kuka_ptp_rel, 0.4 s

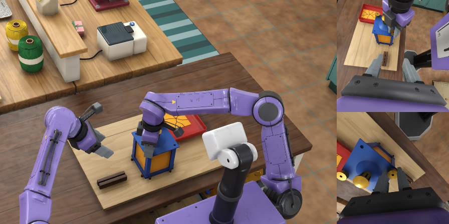R joints 147 6 55 91 123 89 159, 432 20 158, 0 0 -100, -80 61 0, 26. L joints 153 61 53 104 1 -96 155, 428 185 260, -2 -63 -77, -100 3 0, 56. Torso joints 641. Camera -581 657 1566, 58 -39 -71, -47 -88 10

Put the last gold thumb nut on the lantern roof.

R: PTP_REL {A1 -1.74, A2 1.39, A3 1.95, A4 0.32, A5 -2.99, A6 1.08, A7 -21.21}
R: GRIP(37.8)
L: PTP_REL {A1 -0.06, A2 0.01, A3 -0.02, A4 0.07, A5 -0.10, A6 0.12, A7 -0.06}
